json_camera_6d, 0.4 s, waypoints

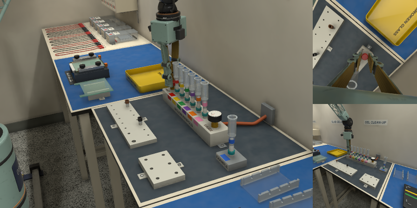R 61 -98 1361, 7 90 44, 62 -38 68, 27. Base. Camera 600, -7 -90 -44
{"arm": {"position": [0.061, -0.098, 1.361], "rotation": [-0.780, -0.223, 0.585, 0.622, -0.382, 0.683], "gripper": 0.027}, "base": [0.000, 0.000, 0.000]}

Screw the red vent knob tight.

{"arm": {"position": [0.061, -0.098, 1.361], "rotation": [-0.282, -0.404, 0.870, 0.957, -0.187, 0.223], "gripper": 0.020}, "base": [0.000, 0.000, 0.000]}
